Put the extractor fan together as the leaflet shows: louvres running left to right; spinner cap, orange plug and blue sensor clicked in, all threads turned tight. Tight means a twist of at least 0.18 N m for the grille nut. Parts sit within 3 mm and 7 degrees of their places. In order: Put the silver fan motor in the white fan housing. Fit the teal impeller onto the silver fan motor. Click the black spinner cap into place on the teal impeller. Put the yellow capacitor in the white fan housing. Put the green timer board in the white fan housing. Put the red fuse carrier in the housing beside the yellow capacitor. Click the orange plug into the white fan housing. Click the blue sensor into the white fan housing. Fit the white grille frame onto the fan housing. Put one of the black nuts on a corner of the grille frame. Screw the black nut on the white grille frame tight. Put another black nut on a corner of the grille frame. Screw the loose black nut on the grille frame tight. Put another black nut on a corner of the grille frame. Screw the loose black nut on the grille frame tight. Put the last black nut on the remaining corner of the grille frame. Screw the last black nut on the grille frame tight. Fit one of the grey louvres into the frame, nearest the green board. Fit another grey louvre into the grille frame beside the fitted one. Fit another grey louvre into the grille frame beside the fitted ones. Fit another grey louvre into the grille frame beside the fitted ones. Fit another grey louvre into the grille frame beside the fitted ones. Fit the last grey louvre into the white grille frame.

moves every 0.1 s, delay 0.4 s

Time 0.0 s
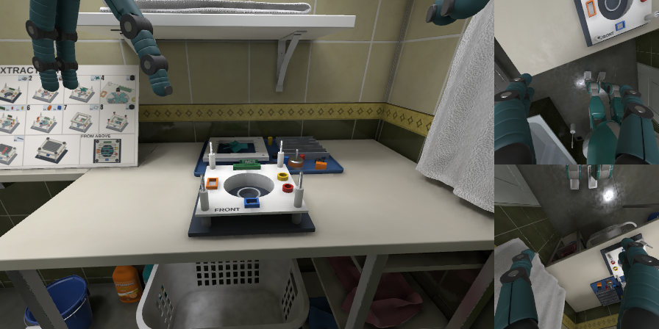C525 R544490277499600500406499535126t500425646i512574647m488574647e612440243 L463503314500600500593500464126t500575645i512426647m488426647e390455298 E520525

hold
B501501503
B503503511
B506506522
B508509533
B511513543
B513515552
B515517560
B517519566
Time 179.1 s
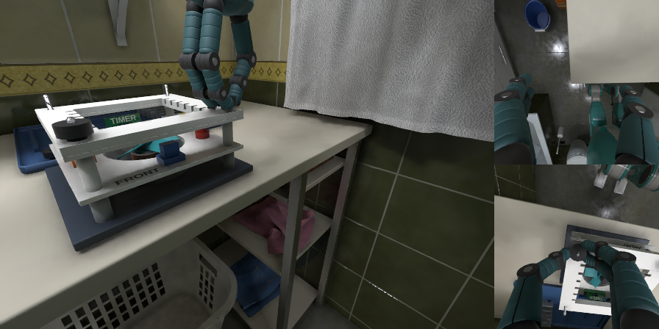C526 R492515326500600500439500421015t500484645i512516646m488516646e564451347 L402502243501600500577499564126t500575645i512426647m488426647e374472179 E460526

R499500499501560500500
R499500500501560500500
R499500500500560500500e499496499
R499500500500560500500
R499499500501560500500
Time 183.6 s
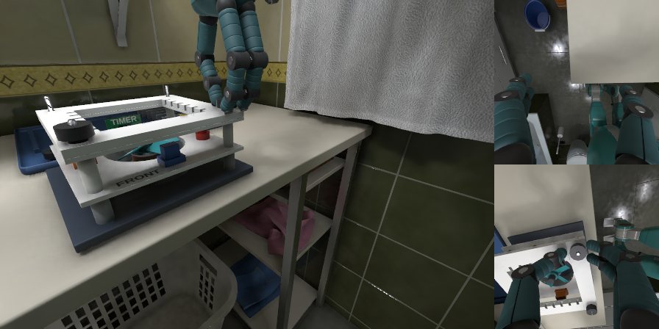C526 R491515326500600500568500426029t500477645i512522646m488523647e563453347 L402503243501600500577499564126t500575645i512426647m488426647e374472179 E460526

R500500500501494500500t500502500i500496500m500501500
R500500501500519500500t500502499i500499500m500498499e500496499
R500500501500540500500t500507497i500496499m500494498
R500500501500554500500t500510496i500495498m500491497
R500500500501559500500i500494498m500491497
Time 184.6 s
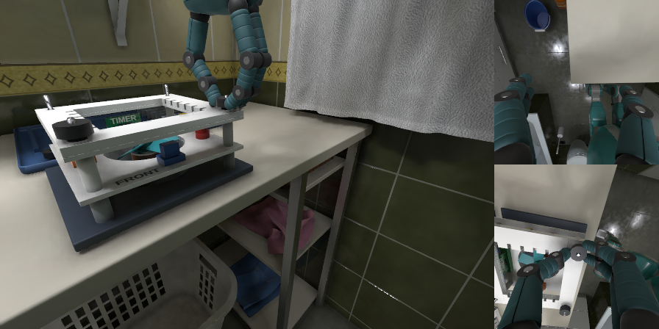C526 R491515326500600500579500439016t500484645i512516646m488517647e563453347 L402502243501600500577499564126t500575645i512426647m488426647e374472179 E460526

R500500500501560500500e501497500
R500500500500560500500
R500500500500560500500
R500500500501559500500
R499500499501560500500e499495499
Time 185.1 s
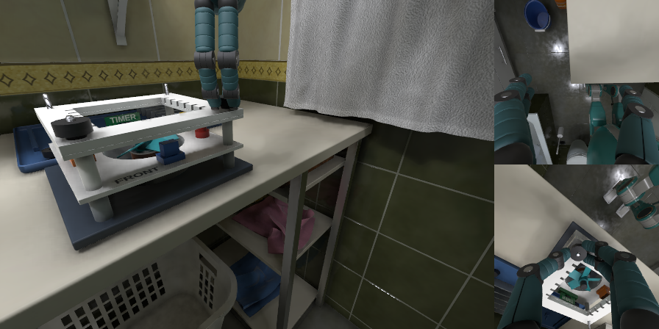C526 R491509322500600500481500402015t500484645i512516646m488516646e563446343 L401497239501600500576499564126t500575645i512426647m488426647e373466175 E460526

R499500500501560500500
R499499500501560500500
R499499500501559500500
R499500500501560501500
R499500500501560501500e501496499
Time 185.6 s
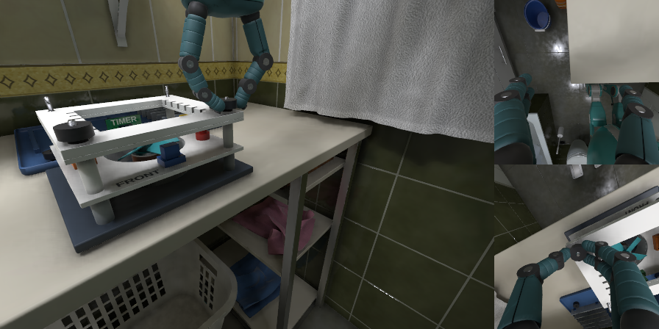C526 R492515325501600500403500474015t500484645i512515646m488516646e564451347 L402503243501600500577499564126t500575645i512426647m488426647e374472179 E460526

R499499500500560500500
R499500500500560500500
R499500501500560500500
R499499501501560500500e498495499
R499500501501560500500
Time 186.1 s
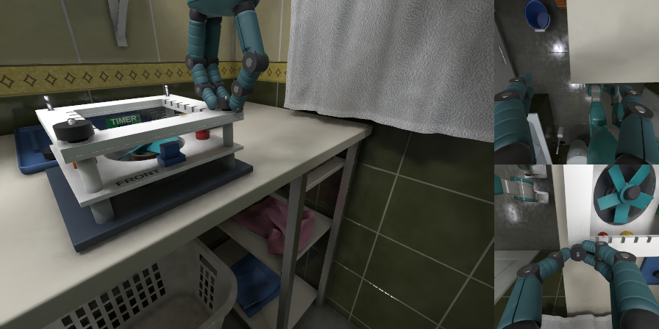C526 R492515325500600500434500575015t500484645i512515646m488516646e564449346 L402502243501600500577499564126t500575645i512426647m488426647e374472179 E460526

R499500501501558500500t500509497i500495499m500493498
R499500501500547500500t500503499i500498499m500497499
R500500501500534500500t500499500i500501500m500501500
R500500500500518500500t500498500i500502500m500502500
Rt500497500i500503500m500503500
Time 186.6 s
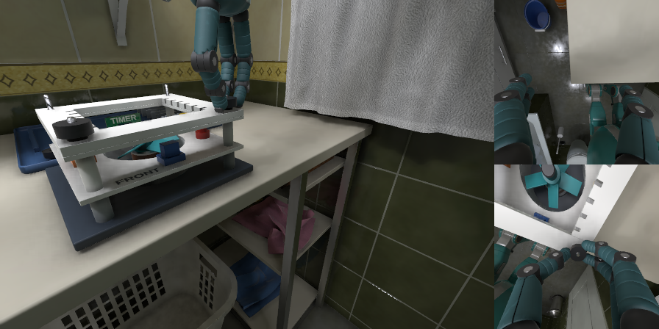C526 R491515325500600500540500592015t500484645i512515646m488516646e563448346 L402502243501600500577499564126t500575645i512426647m488426647e374472179 E460526

Rt500496500i500504500m500504500
R500500500500500500500i500504500
hold
R500500500500498500500t500498500
R500500500500487500500i500501500m500501500
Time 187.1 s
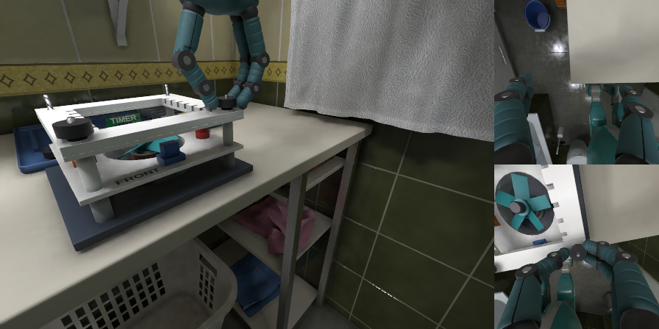C526 R491515325500600500581500559020t500481645i512518646m488519647e563448346 L402502243501600500577499564126t500575645i512426647m488426647e374472179 E460526

R500500500500474500500
R501500499500459500500e501500500
R501500499500447500500
R501500500499442500500
R501500500499441500500i500501501e501499499
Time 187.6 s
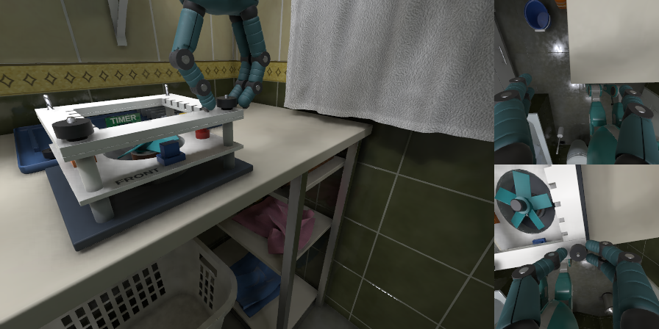C526 R491515325500600500576500565028t500477645i512521646m488522647e563448346 L402502243501600500577499564126t500575645i512426647m488426647e374472179 E460526

R501500500500440500500
R501500500500440500500
R501500501499441500500
R501500501499441500500
R500500501500441500500e500500500
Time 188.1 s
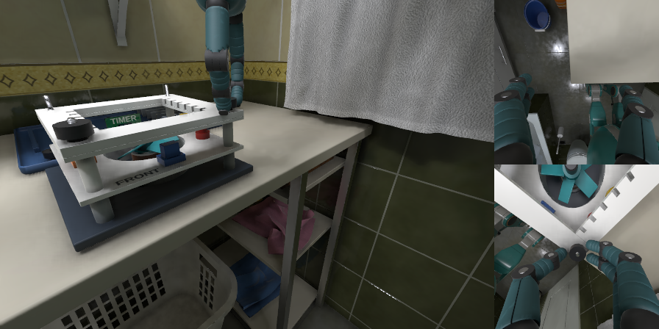C526 R492515325500600500491500600029t500477645i512522646m488522647e563449346 L402502243501600500577499564126t500575645i512426647m488426647e374472179 E460526

R500500501500440500500
R500500501500440500500i500500499
R500501501499440499500
R500500501499440499500e499501501
R499500501500440500500
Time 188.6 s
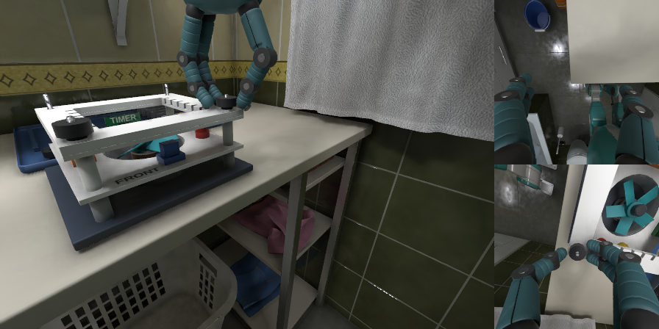C526 R491510322500600500407500536029t500477645i512523647m488522647e563444343 L401497239501600500576499565126t500575645i512426647m488426647e373466175 E460526

R499500500500441501500
R500500500499441500500e500501500
R499500501500441500500
R499500500500440500500
R499500499500440500500
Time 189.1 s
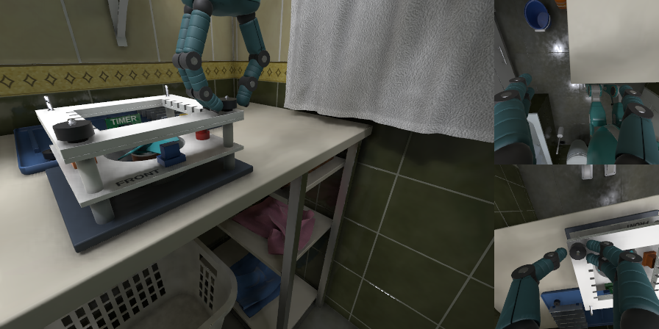C526 R492515326500600500427500432029t500477645i512523646m488522647e564451347 L402502243501600500577499564126t500575645i512426647m488426647e374472179 E460526

R499500500499441500500e497500500
R499500500499441500500
R499500499500441500500t500504500i500497501m500496500
R500501499500440500500t500505500i500496501m500495500
R500500499500442500500t500505500i500496500m500495500e499500500
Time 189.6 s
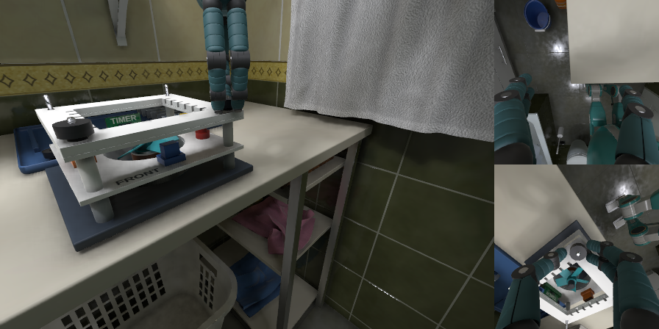C526 R491515326500600500529500404029t500477645i512523646m488522647e563452347 L402502243501600500577499564126t500575645i512426647m488426647e374472179 E460526

R500500499500453500500t500505500i500494500m500495500
R500500499500468500500t500505500i500494500m500495500
R500500500500493500500t500501500m500501500
R500500501500519500500t500506498i500496498m500495498
R500500501500539500500t500516493i500489495m500487495
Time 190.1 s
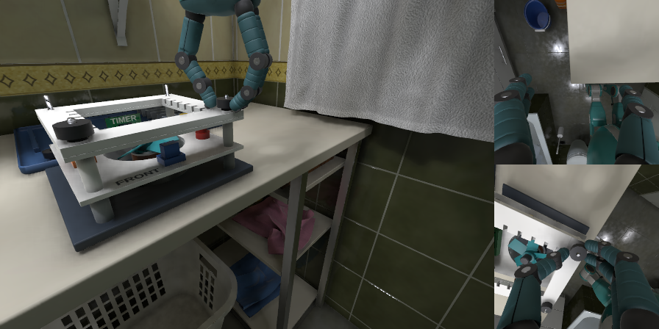C526 R491515326500600500599500483021t500481645i512520647m488518647e563453347 L402502243501600500577499564126t500575645i512426647m488426647e374472179 E460526

R500500501500552500500t500520491i500486494m500483494
R500500501500557500500m500485494e501496499
R501500501501558500500t500520490i500485494m500483493
R501500501501557500500t500522489i500483493m500481492
R501500500500558500500t500520491i500485494m500483494
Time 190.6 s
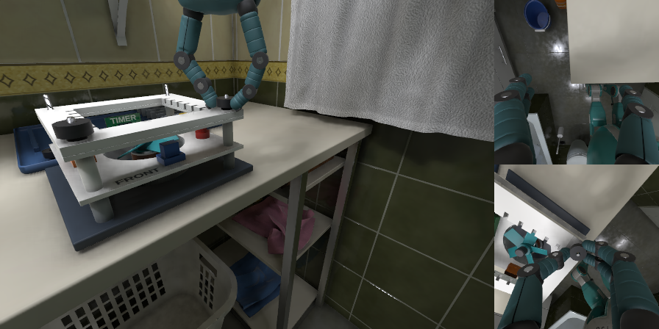C526 R491515326500600500598500480016t500484645i512516647m488516647e563453347 L402502243501600500577499564126t500575645i512426647m488426647e374472179 E460526

R501499500500558500500t500522489i500483493m500481492e502496499
R501500500501557500500t500525487i500481492m500480491
R500500499501557500500t500522489i500483493m500482492
R500499499500558500500t500521490i500484493m500483493
R500499499500558500500t500520491i500485494m500484494e500496499
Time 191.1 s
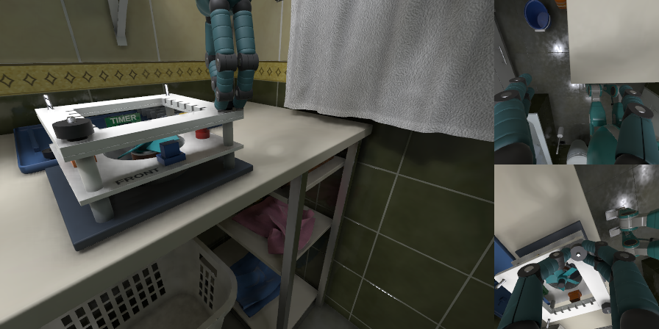C526 R491515326500600500529500404014t500485645i512515646m488515646e564452347 L402502243501600500577499564126t500575645i512426647m488426647e374472179 E460526

R500500499501558500500t500522489i500483493m500482493
R500499499501558500500t500525487i500481492m500480492
R500499500500558500500t500526486m500479491
R499500499500558500500e499497500
R499500499501558500500t500524488i500483493m500481492
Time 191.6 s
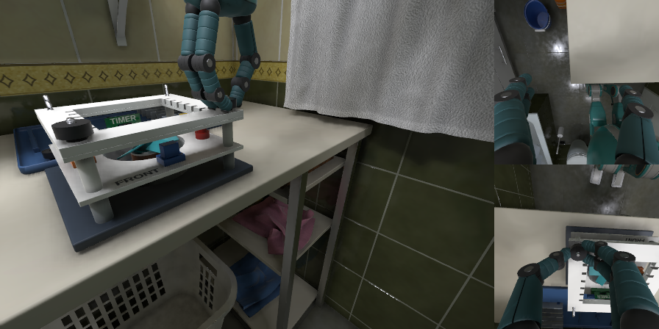C526 R492515326500600500430500429014t500484645i512515646m488515646e564451346 L402502243501600500577499564126t500575645i512426647m488426647e374472179 E460526

R499499500501558500500t500525487i500482492
R499499500500557500500t500526486i500481492m500480491e499496499
R499499500500553500500
R499499500500548500500
R499499500500543500500
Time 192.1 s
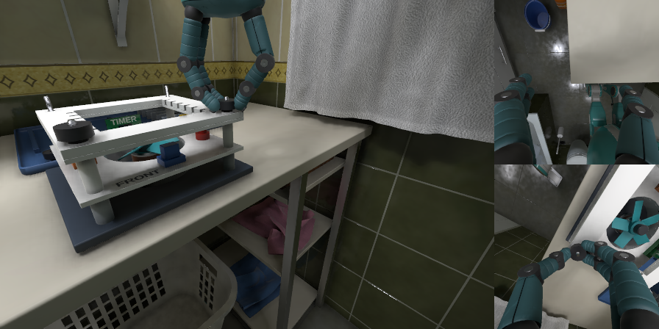C526 R492515325500600500404500529013t500484645i512515646m488515646e564450346 L402502243501600500577499564126t500575645i512426647m488426647e374472179 E460526

R499499500501540500500
R499500501501537500500
R499500501500534500500
R499500501500531500500e499495499
R499499501500528500500
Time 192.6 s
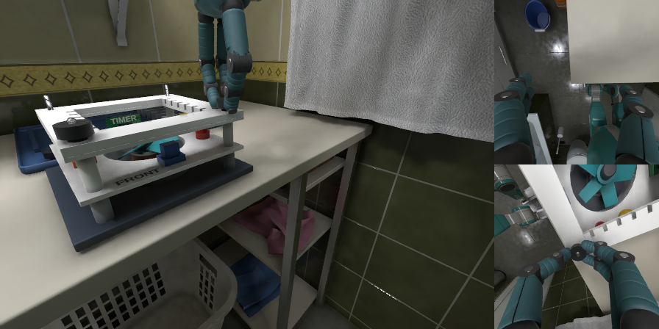C526 R492515325500600500467500595013t500484645i512515646m488515646e563449346 L402502243501600500577499564126t500575645i512426647m488426647e374472179 E460526

R500499501500525500500
R500500501500522500500i500482492m500478490
R500500501501520500500
R501500500501517499500
R502500500500510499500i500486493m500475489
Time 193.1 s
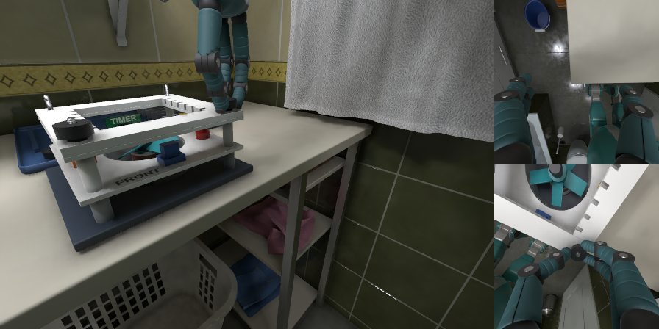C526 R491515325500600500526500596014t500484645i512514646m488516646e563448346 L402502243501600500577499564126t500575645i512426647m488426647e374472179 E460526

hold
hold
R502500499t500520490i500491496m500480492
R501499499t500507497i500497499m500493498
R501491499t500499500i500501500m500501500
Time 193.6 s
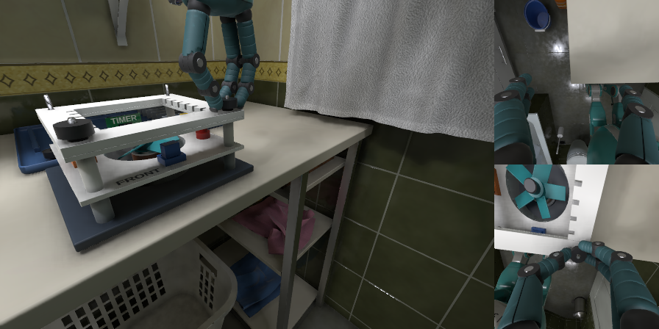C526 R491515325500600500555500584012t500485645i512511645m488518647e562448346 L402502243501600500577499564126t500575645i512426647m488426647e374472179 E460526

R500482500500499500500
R492482503500495501500t500499500i500501500m500501500
R483489506501491502500t500494500i500509501m500506500
R478496509502489502500t500493500i500510501m500505500
R476499510502488503500i500509501m500503500
R476501510503487503500t500497501
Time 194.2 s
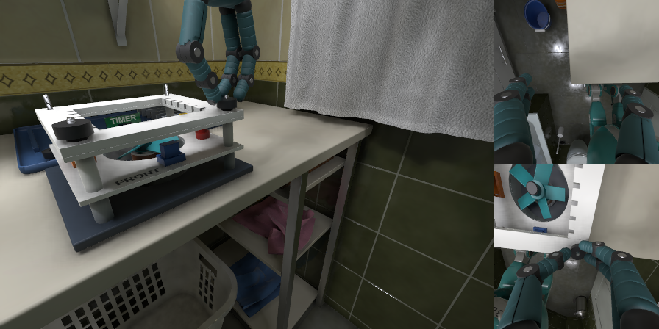C526 R491511326500600500555500583014t500484645i512511645m488519647e562447346 L402502243501600500577499564126t500575645i512426647m488426647e374472179 E460526

R476501510503487503500
R476501510503487503500i500502500
R476501510503488503500e485501502
R476501510503488503500e484499501
R476501510504488503500
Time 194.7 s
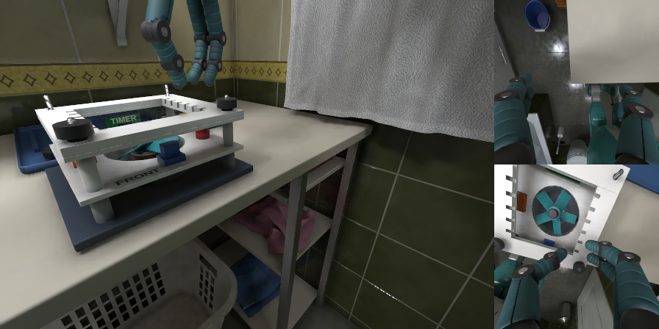C526 R479509330495600503537499593028t500477645i512521646m488523647e554448348 L402502243501600500577499564126t500575645i512426647m488426647e374472179 E460526

R476501510504488503500
R476501510504488503500
R476501510504488503500
R476501510504488503500
R476502509505488502500
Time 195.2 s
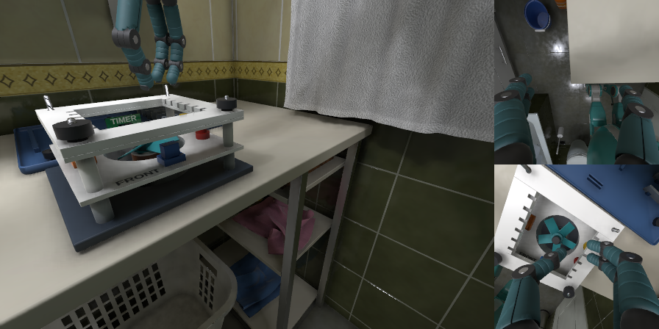C526 R466509336489599507515495599030t500476646i512523646m488523647e545449349 L402502243501600500577499564126t500575645i512426647m488426647e374472179 E460526

R476502509505487502500
R477503509505487503500
R477504509506488503500
R476506509507488503500
R476507508507487503500
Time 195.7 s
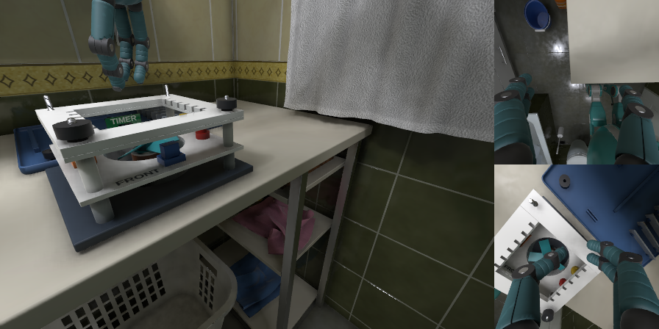C526 R452510341482598511492487599030t500476646i512523646m488523647e536451349 L402502243501600500577499564126t500575645i512426647m488426647e374472179 E460526

R477509508507487503500e486503498
R478511507507487502500
R479513505507487501500
R479516504506487500500
R480517503505486499500
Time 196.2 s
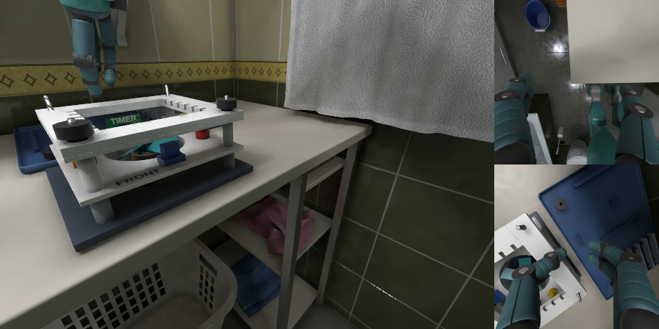C526 R439512346474595517470476592030t500476646i512523646m488523647e528454349 L402502243501600500577499564126t500575645i512426647m488426647e374472179 E460526

R481517501504485497500
R484517497502484495500
R487517494499484493500
R490515492498484491500
R492512491497485490500
